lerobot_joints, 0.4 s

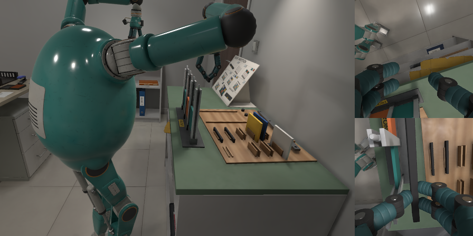R joints 103 90 -69 122 112 -96 96, 358 -286 296, 5 -2 -100, 77 -64 5, 2, tips 0 -9 144, 12 10 146, -12 10 147. L joints 148 81 -117 108 -53 89 72, 379 268 359, 0 1 -100, 89 45 0, 35, tips 0 27 145, 12 -26 147, -12 -26 147. Torso joints 481. Base. Camera -353 -835 482, 65 65 -40, 72 -69 6
{"right_j1.pos": 102.6, "right_j2.pos": 90.3, "right_j3.pos": -68.9, "right_j4.pos": 121.6, "right_j5.pos": 112.3, "right_j6.pos": -96.1, "right_j7.pos": 95.9, "right_grip.pos": 2, "right_thumb_x.pos": 0.0, "right_thumb_y.pos": -8.8, "right_thumb_z.pos": 144.5, "right_index_x.pos": 11.5, "right_index_y.pos": 10.3, "right_index_z.pos": 146.3, "right_middle_x.pos": -11.5, "right_middle_y.pos": 10.3, "right_middle_z.pos": 146.8, "left_j1.pos": 147.6, "left_j2.pos": 81.4, "left_j3.pos": -117.4, "left_j4.pos": 108.4, "left_j5.pos": -53.5, "left_j6.pos": 89.3, "left_j7.pos": 72.0, "left_grip.pos": 28, "left_thumb_x.pos": 0.0, "left_thumb_y.pos": 26.5, "left_thumb_z.pos": 145.3, "left_index_x.pos": 11.5, "left_index_y.pos": -25.9, "left_index_z.pos": 147.2, "left_middle_x.pos": -11.5, "left_middle_y.pos": -25.9, "left_middle_z.pos": 146.8, "t1.pos": 481.3, "forward.pos": 0.0, "left.pos": 0.0, "turn_left.pos": 0.0}

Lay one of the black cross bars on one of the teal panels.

{"right_j1.pos": 108.3, "right_j2.pos": 85.5, "right_j3.pos": -70.7, "right_j4.pos": 123.4, "right_j5.pos": 114.7, "right_j6.pos": -96.1, "right_j7.pos": 103.5, "right_grip.pos": 0, "right_thumb_x.pos": 0.0, "right_thumb_y.pos": 20.2, "right_thumb_z.pos": 126.4, "right_index_x.pos": 11.5, "right_index_y.pos": -14.4, "right_index_z.pos": 132.5, "right_middle_x.pos": -11.5, "right_middle_y.pos": -15.9, "right_middle_z.pos": 132.2, "left_j1.pos": 148.0, "left_j2.pos": 81.6, "left_j3.pos": -117.3, "left_j4.pos": 108.5, "left_j5.pos": -53.4, "left_j6.pos": 89.5, "left_j7.pos": 72.1, "left_grip.pos": 28, "left_thumb_x.pos": 0.0, "left_thumb_y.pos": 26.6, "left_thumb_z.pos": 145.3, "left_index_x.pos": 11.5, "left_index_y.pos": -26.9, "left_index_z.pos": 147.1, "left_middle_x.pos": -11.5, "left_middle_y.pos": -26.0, "left_middle_z.pos": 146.7, "t1.pos": 480.3, "forward.pos": 0.1, "left.pos": 0.1, "turn_left.pos": 0.0}
